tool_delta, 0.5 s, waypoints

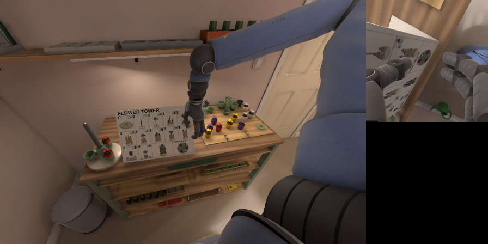R 44 454 488, -5 99 11, 54 12 -84, 52, tips 0 -38 177, 15 37 178, -15 37 178. Base. Head -25 39. Camera 648, 0 63 77, 100 0 0

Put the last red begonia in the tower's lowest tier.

R651506534503504483499t500501500i500499500m500500500 B500500500 E501500
